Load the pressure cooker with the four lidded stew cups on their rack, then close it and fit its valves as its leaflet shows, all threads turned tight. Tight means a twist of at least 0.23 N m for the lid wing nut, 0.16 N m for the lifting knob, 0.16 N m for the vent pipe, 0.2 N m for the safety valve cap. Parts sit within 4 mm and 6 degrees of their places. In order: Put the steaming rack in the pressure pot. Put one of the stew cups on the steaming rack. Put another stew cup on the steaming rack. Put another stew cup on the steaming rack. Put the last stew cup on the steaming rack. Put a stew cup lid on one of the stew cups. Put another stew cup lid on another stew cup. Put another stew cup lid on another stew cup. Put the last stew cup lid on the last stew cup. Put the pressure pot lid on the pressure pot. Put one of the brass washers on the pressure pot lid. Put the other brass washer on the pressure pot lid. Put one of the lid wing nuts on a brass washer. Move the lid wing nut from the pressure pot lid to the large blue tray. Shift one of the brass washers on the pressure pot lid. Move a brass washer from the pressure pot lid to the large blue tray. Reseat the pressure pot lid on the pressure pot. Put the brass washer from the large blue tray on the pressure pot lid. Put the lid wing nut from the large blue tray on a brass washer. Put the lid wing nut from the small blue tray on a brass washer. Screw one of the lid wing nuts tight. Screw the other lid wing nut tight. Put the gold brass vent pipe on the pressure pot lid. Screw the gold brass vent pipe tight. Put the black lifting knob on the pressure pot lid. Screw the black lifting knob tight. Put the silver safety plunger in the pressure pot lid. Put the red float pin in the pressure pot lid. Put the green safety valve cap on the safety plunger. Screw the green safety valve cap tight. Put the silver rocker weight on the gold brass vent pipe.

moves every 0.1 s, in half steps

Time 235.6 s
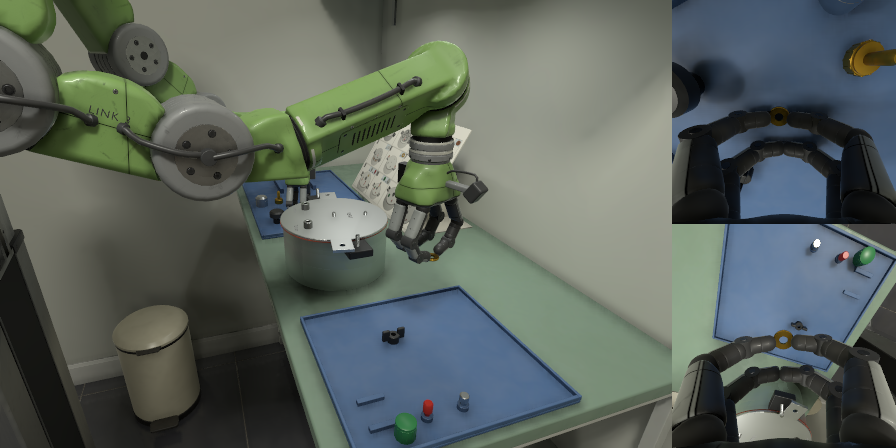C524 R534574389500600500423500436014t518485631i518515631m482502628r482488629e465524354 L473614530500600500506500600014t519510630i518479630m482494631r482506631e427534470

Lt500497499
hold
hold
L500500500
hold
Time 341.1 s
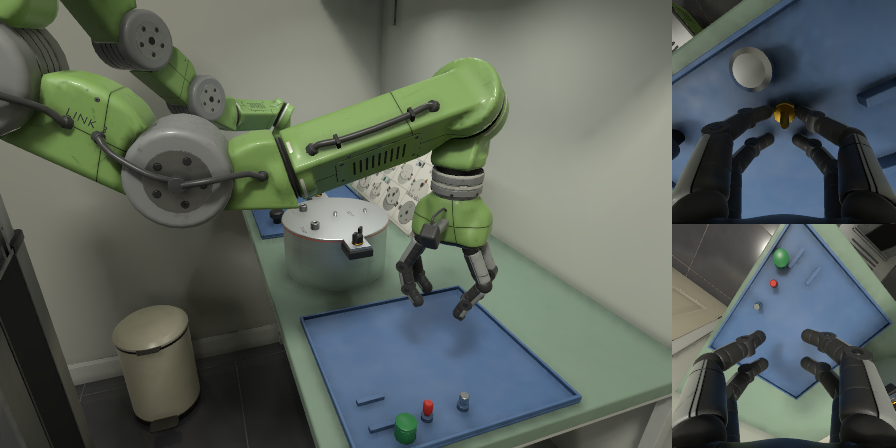C524 R537578366500600501414500550039t518472647i518527647m482528646r482472646e463528347 L460609545500600500518500598023t519519647i518480646m482482647r482517647e424527480

Lt500495500i500505500m500506500r500494500
Lt499500500i500505500m500506500r500494500
Li500499500m500506500r500494500
Lm500506499r500494499
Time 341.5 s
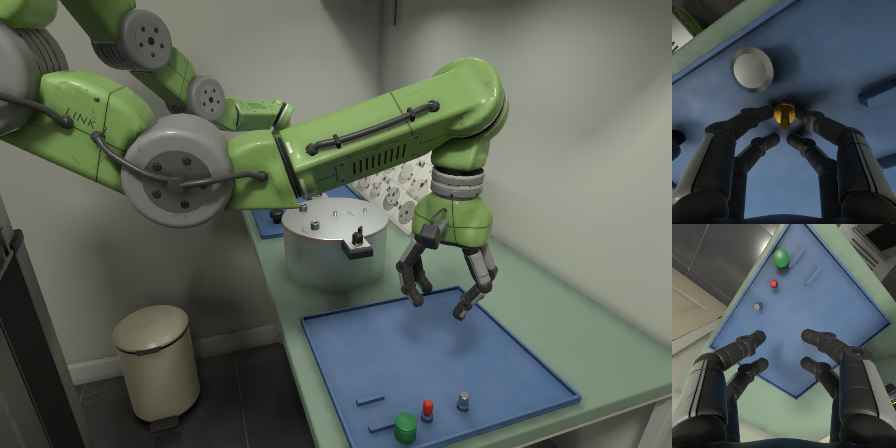C524 R537578366500600501414499550039t518472647i518527647m482528646r482472646e463528347 L460610545500600500518500598022t518520647i518481647m482489647r482510647e424527479

Lm500506499r500494499
Lm500506500r500495500
Lt500499500i500501500m500502500r500498500
Lt500487495i500518494m500516492r500484492
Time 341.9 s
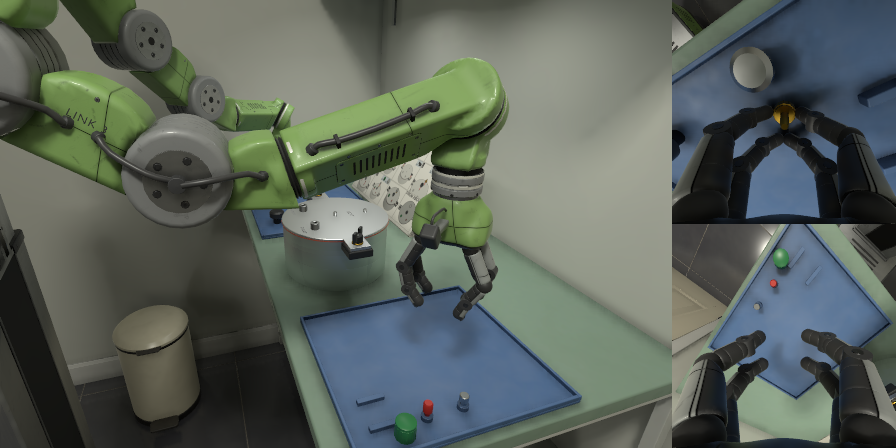C524 R537578366500600501414499550039t518472647i518527647m482528646r482472646e463528347 L460610545500600500518500598022t518519647i518481647m482493647r482507647e424527479

Lt500475488i500534483m500530479r500469479
Lt501468482i500543473m500539469r500460468
Lt501470483
Lt500470483i500542473
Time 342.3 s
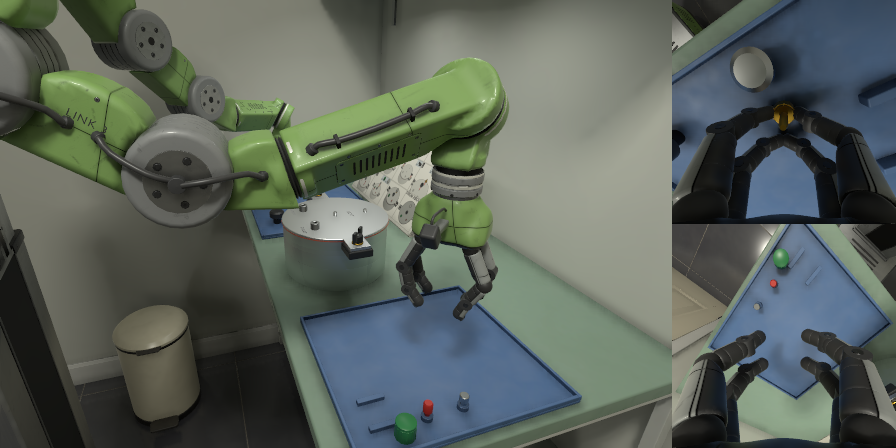C524 R537578366500600501414499550039t518472647i518527647m482528646r482472646e463528347 L460610545500600500518500598016t519515645i518483646m482495645r482504645e424527479

Lm500538471
L499496498t500471484
L499490498
L499484498
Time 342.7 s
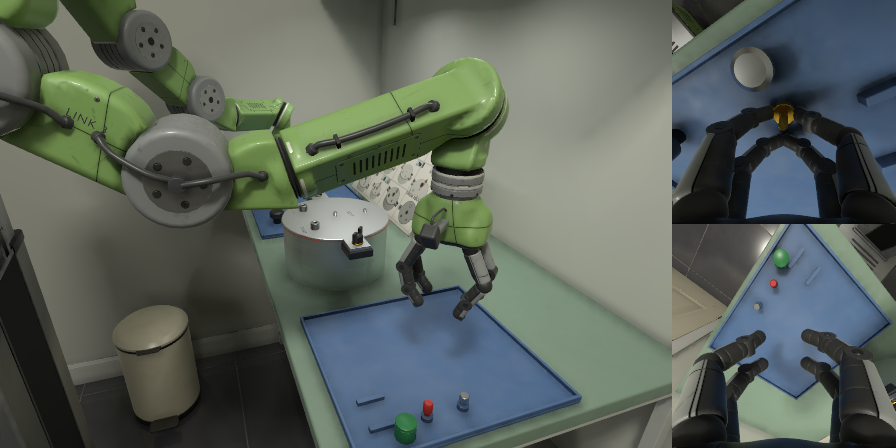C524 R537578366500600501414499550039t518472647i518527647m482528646r482472646e463528347 L460609545500600500518500598016t518515645i518483646m482495645r482504645e424527479

L499476498
L499470498
L499470498
L498476496
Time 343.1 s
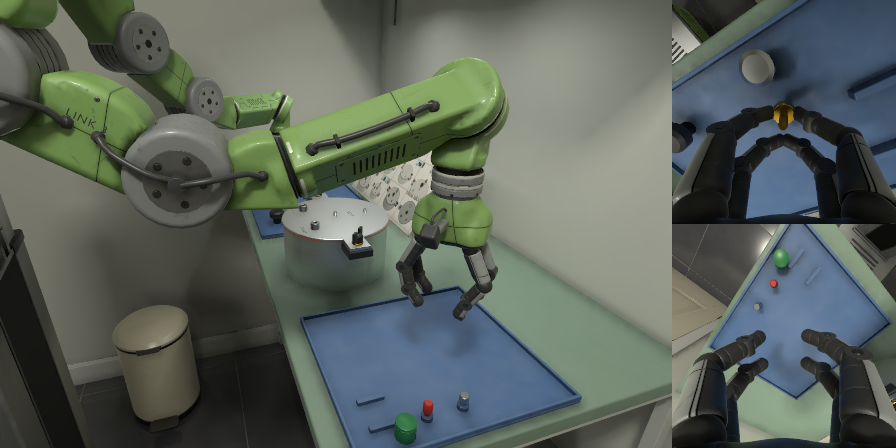C524 R537578366500600501414499550039t518472647i518527647m482528646r482472646e463528347 L460604545500600500518500598016t519515645i518483646m482495645r482504645e423528478

L498484496
hold
L499498498
hold
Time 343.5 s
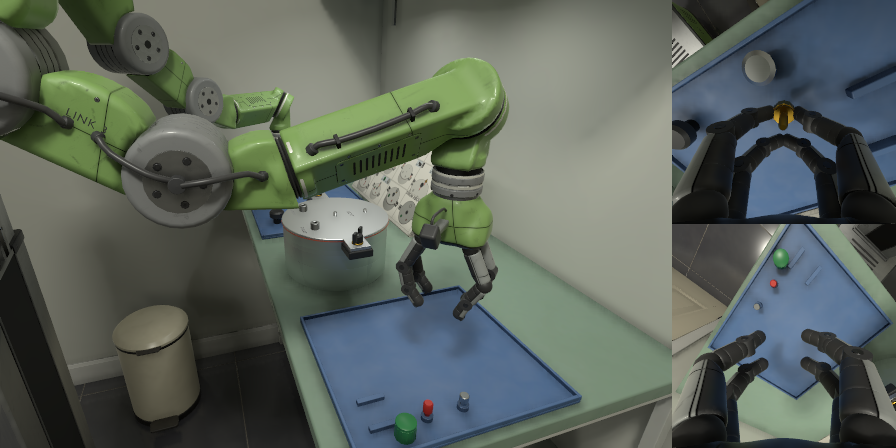C524 R537578366500600501414499550039t518472647i518527647m482528646r482472646e463528347 L460603545500600500518500598016t519515645i518483646m482495645r482504645e423528478

L500496496
L506486484500488500500
L517474469500474500500
L533456445500452500500
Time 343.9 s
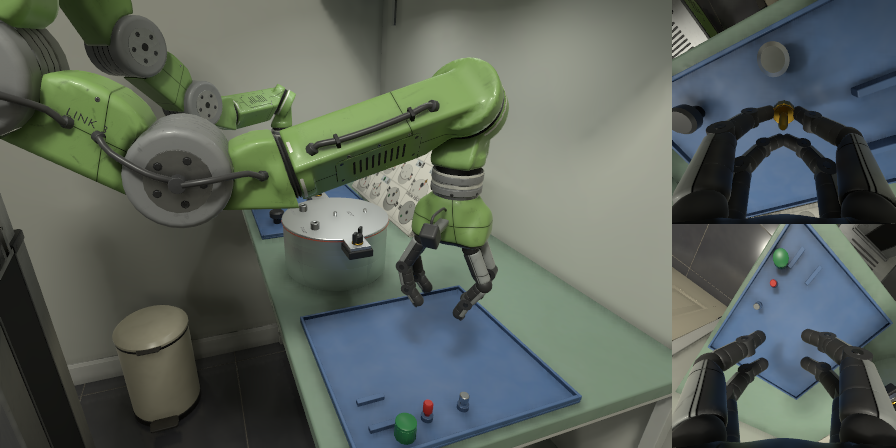C524 R537578367500600501414500550039t518472647i518527647m482528646r482472646e463528347 L462599541500600500506500600016t519515645i518483646m482495645r482504645e423529476

L548440423500434500500
L558428406500418500500
L563424397500412500500
L565424394498408501500
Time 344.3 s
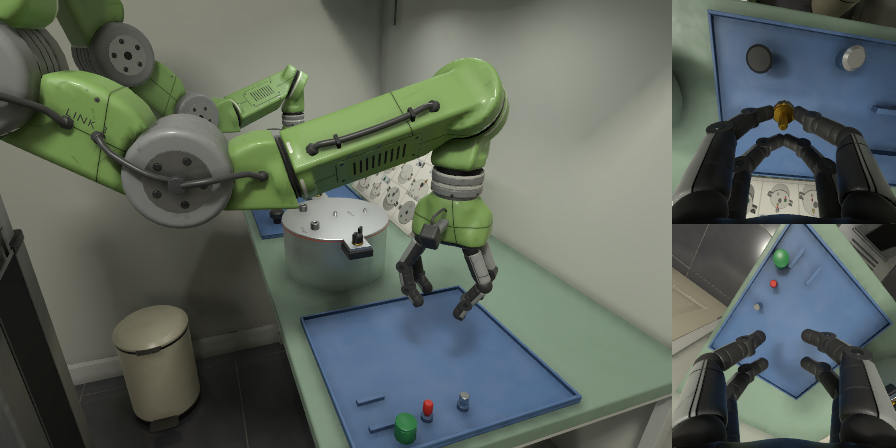C524 R537578366500600501414499550039t518472647i518527647m482528646r482472646e463528347 L474585522500600501451499587016t519515645i518483646m482495645r482504645e424534464

L566424396498406501500i501542472
L566428396498404501500
L567434393497402499500
L571450387497398499500e532488469
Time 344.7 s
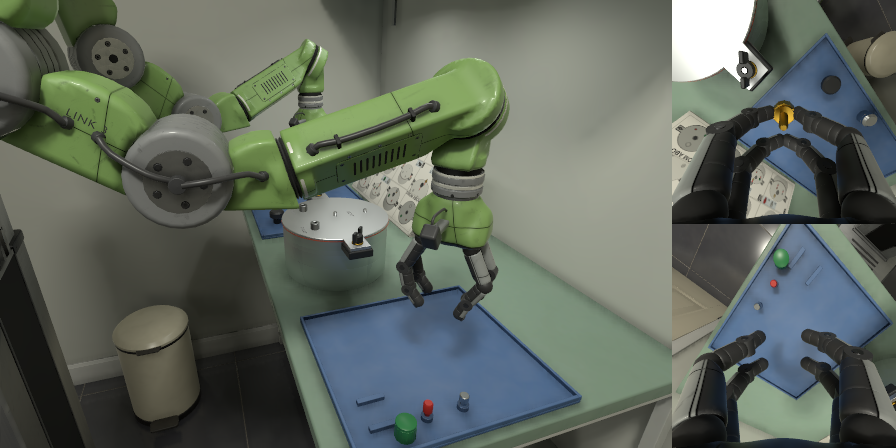C524 R537578366500600501414499550039t518472647i518527647m482528646r482472646e463528347 L487571501500600501407500537016t519515645i518483646m482495645r482504645e428534456

L573472382497394499500
L575496381498392501500
L573514382497394499500
L568524390497402499500
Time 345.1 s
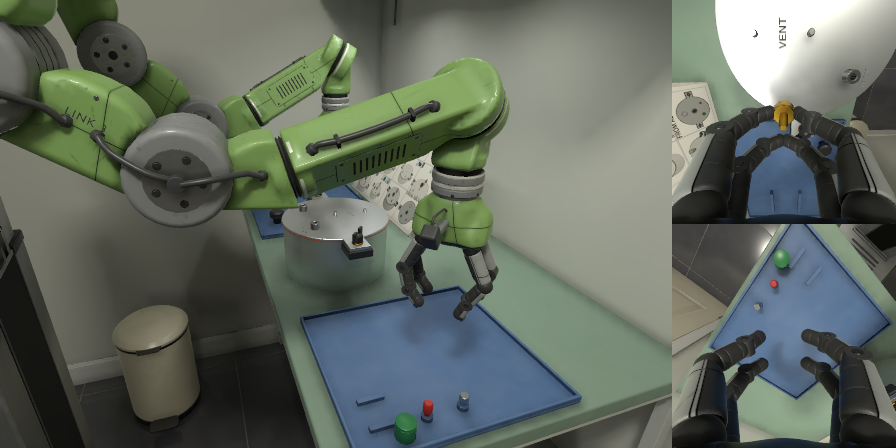C524 R537578366500600501414499550039t518472647i518527647m482528646r482472646e463527347 L502571476500600501407500463016t519515645i518483646m482495645r482504645e434535448

L558528406499412498500i501542473
L539524433499438498500i501542473
L523518457499464498500i501542473
L508510479499484498500i501542473
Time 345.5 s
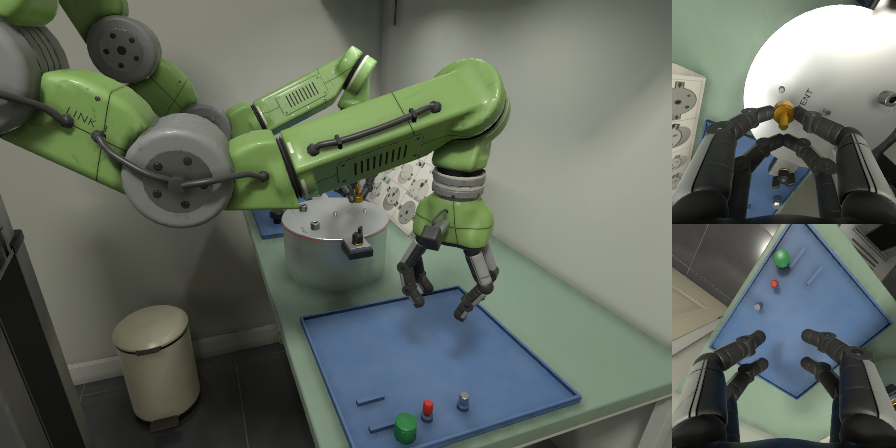C524 R537578366500600501414499550039t518472647i518527647m482528646r482472646e463528347 L509576464499600501428500431016t519515645i518483646m482495645r482504645e438536443

L503504492499494498500i501542473
Li501542473
Li502542472
Li502542472
Li502542473
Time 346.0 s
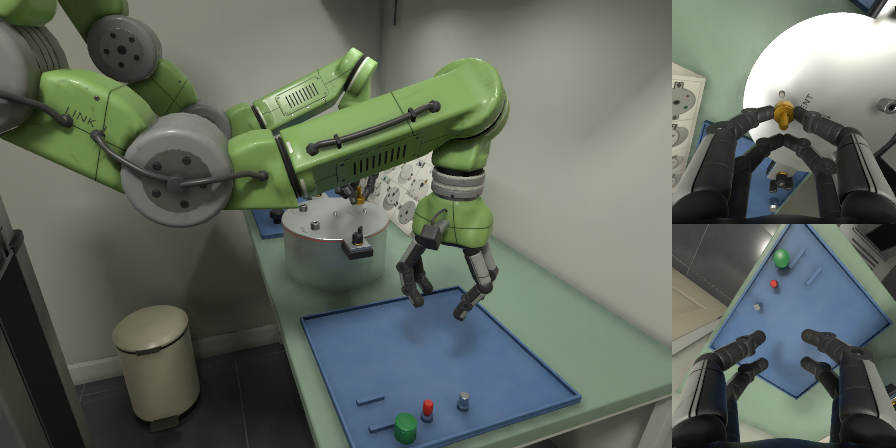C524 R537578366500600501414499550039t518472647i518527647m482528646r482472646e463527347 L510577463500600501429500430016t519515645i518483646m482495645r482504645e438536442

Li502542473
Li502542472
Li502542472
Li502542472
Li502542472
Li502542472
L499500498i502542472
L503500497i502542472
L506500493i502542472
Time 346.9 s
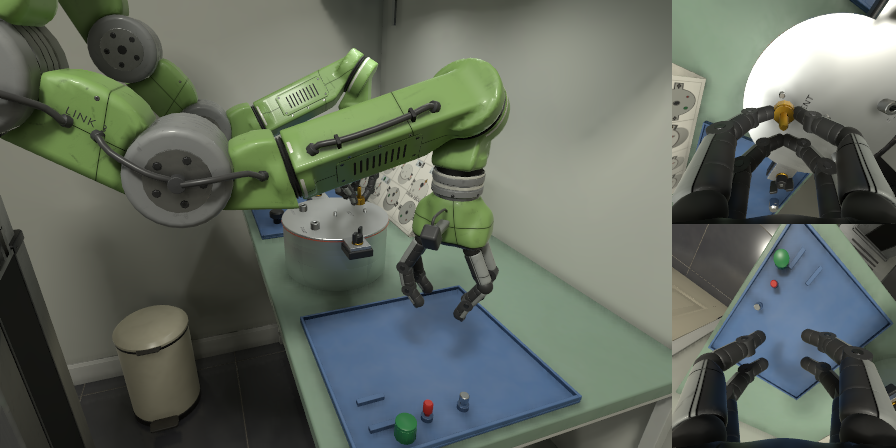C524 R537578366500600501414499550039t518472647i518527647m482528646r482472646e463527347 L510577463500600501429500430016t519515645i518483646m482495645r482504645e438536442

L511500489i502542472
L512500488i502542472
L510500493t499471485i502542472
L505502496i502542472
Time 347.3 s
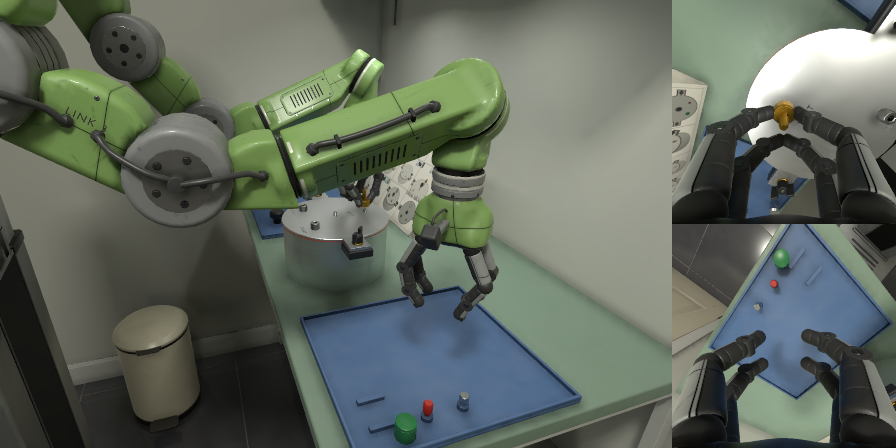C524 R537578366500600501414499550039t518472647i518527647m482528646r482472646e463527347 L512577461500600501429500430016t519515645i518483646m482495645r482504645e440535442

L501504497i502542472
L497506499i502542472
L496508502t501471484i502542472
L496508502i502542472
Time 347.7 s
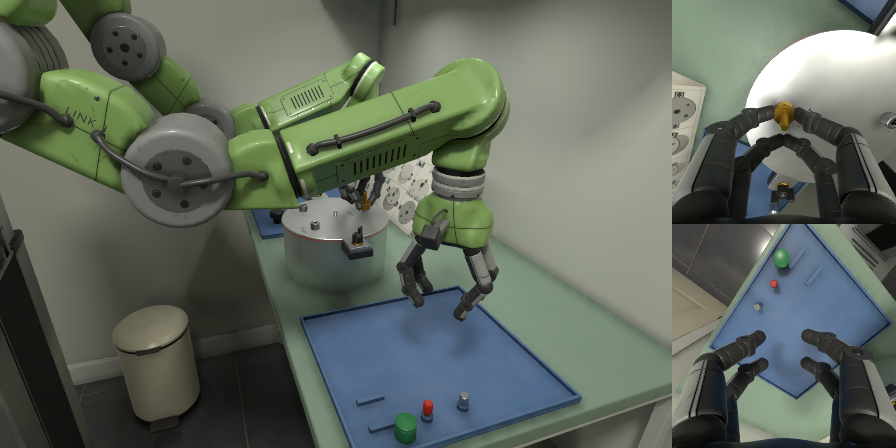C524 R537578366500600501414499550039t518472647i518527647m482528646r482472646e463527347 L513579461500600501428500430016t517516646i518484646m482495645r482504645e440535442

L497508499i502542472
L497506499i502542472
Li502542472
Li502542473
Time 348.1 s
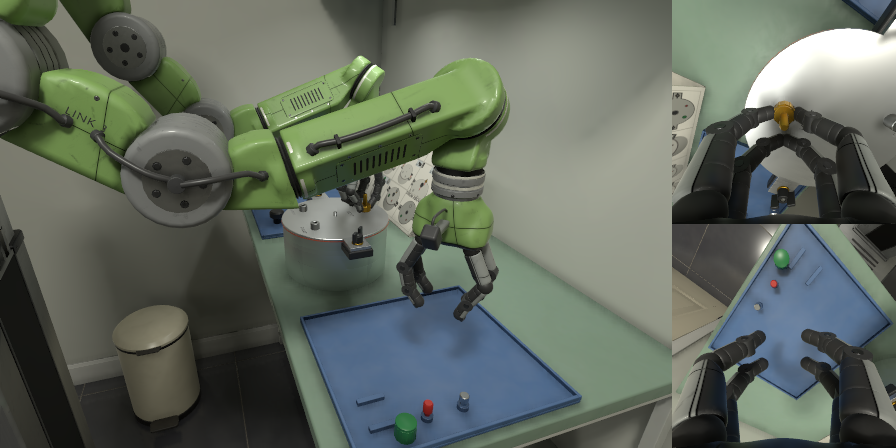C524 R537578366500600501414499550039t518472647i518527647m482528646r482472646e463527347 L513580461500600500429500430016t518516646i518484645m482495645r482504645e440535442

Li502542473
Li502542473
L498500501500508500500i502542473
L499500503500522500500i502542473
L502498506498544501500i502542473
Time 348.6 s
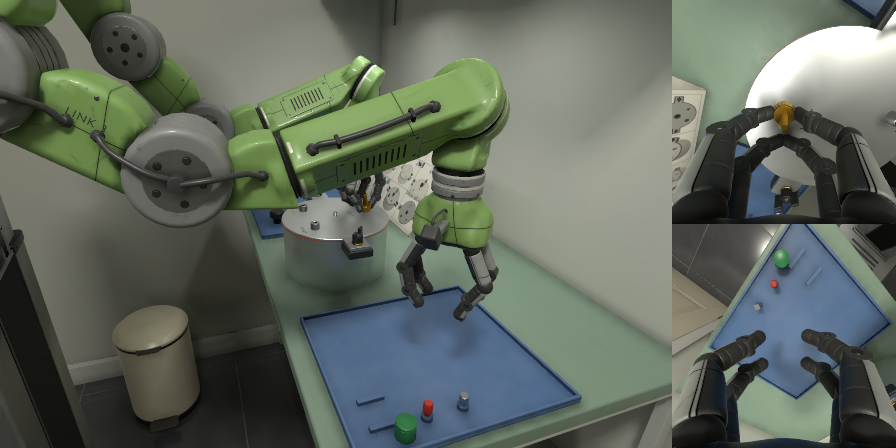C524 R537578366500600501414499550039t518472647i518527647m482528646r482472646e463527347 L513580461500600500426500433016t518516646i518484645m482495645r482504645e440535442

L505498507498568501500i502542473
L509500505500590500500i502542472
L512500503499604498500i502542473
L513498501499614498500i502542473
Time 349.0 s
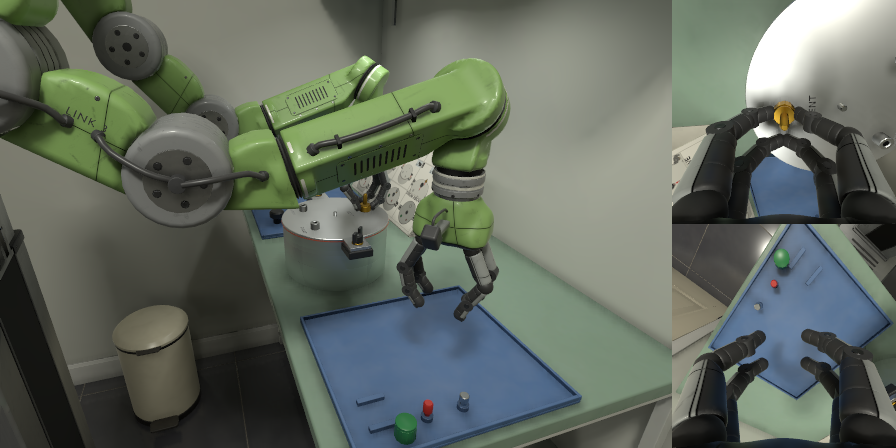C524 R537578366500600501414499550039t518472647i518527647m482528646r482472646e463527347 L516580462500600500401500488016t518516646i518484645m482495645r482504645e442534443

L514500498500616500500i502542473
L515500494502618499500i502542472
L513498490499618498500i502542473
L511498489499618498500i502542473
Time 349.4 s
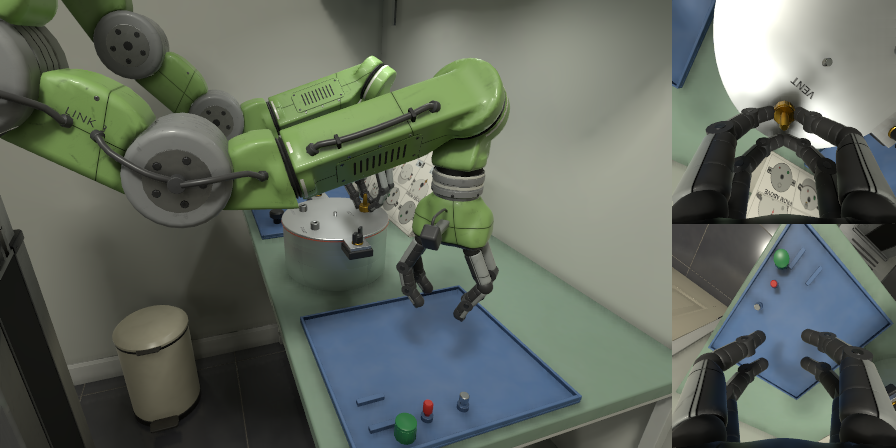C524 R537578366500600501414499550039t518472647i518527647m482528646r482472646e463527347 L519580461500600500424500565016t518516646i518484645m482495645r482504645e445531443

L509500485500618500500i502542473
L506500482502616499500i502542472
L501498482499616498500i502542473
L497498482499616498500i502542473
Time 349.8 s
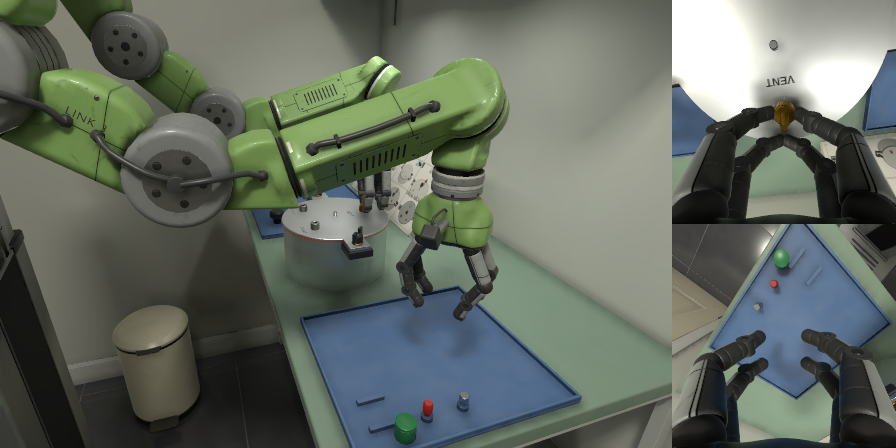C524 R537578366500600501414499550039t518472647i518527647m482528646r482472646e463527347 L520580458500600500496500600016t518516646i518484645m482495645r482504645e446530441

L494500481500618500500i502542472
L490500482500618500500i502542472
L487498484500618500500i502542473
L484498487499616498500i502542473
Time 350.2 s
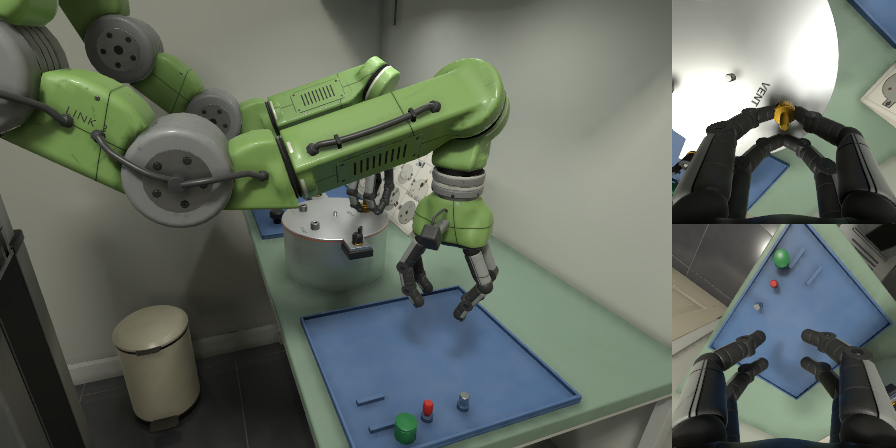C524 R537578366500600501414499550039t518472647i518527647m482528646r482472646e463527347 L519580455500600500571500570016t518516646i518484645m482495645r482504645e444531440

L483500490499616498500i502542473
L480500493500618500500i502542472
L479500496500618500500i502542472e488508498
L478500501500618500500i502542473e489508500
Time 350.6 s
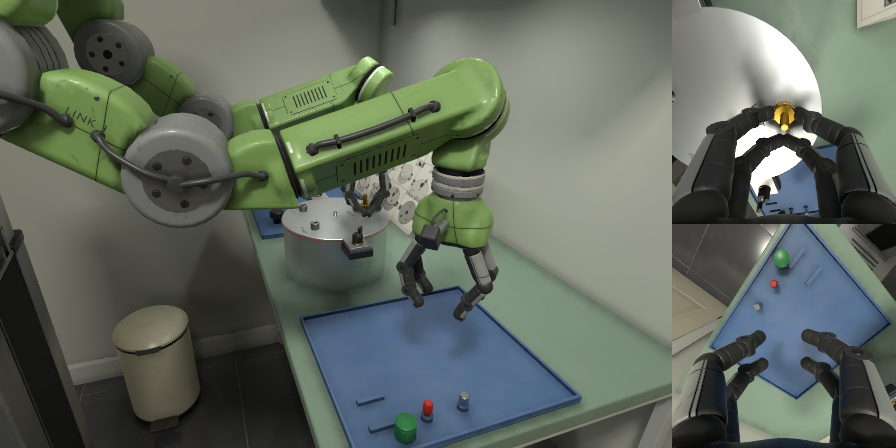C524 R537578366500600501414499550039t518472647i518527647m482528646r482472646e463528347 L516580453500600500600500495016t518516646i518484645m482495645r482504645e441532439

L480500504498616501500i502542473e490504502
L482500508500616500500i502542473
L482500510500616500500i502542473
L486498513500618500500i502542473
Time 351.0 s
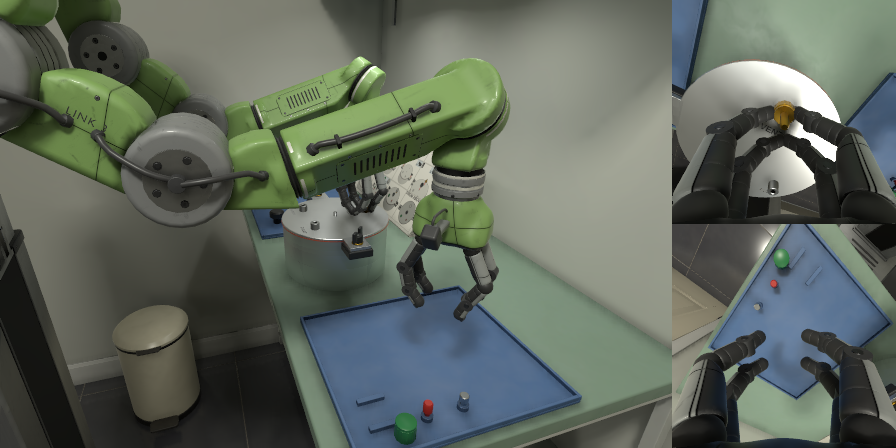C524 R537578366500600501414499550039t518472647i518527647m482528646r482472646e463527347 L513580455500600500564500423016t518516646i518484645m482495645r482504645e438533439

L489500515500618500500i502542473
L491500515500604500500i502542472
L494498511500580500500i502542473
L497500508500562500500i502542473
